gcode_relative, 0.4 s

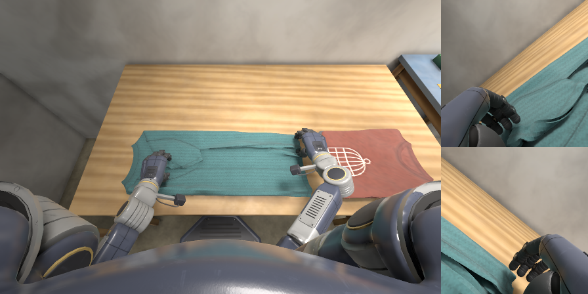R 429 -308 832, 44 0 -90, 90 0 44, 42, tips 15 18 124, 21 76 125, 4 75 125, -13 74 122, -28 77 109. L 335 195 833, 39 0 -92, -92 0 -39, 43, tips 15 -18 124, 21 -76 126, 4 -75 126, -12 -75 122, -28 -77 109. Base. Head 0 62. Camera 96 0 1434, 47 0 -88, 0 -100 0

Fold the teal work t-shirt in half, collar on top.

T1 G91 G1 X-7.5 Y-1.1 Z7.7 A0.0 B0.4 C0.0 S42.7
T2 G91 G1 X-6.2 Y1.5 Z7.2 A0.0 B0.0 C0.0 S42.0
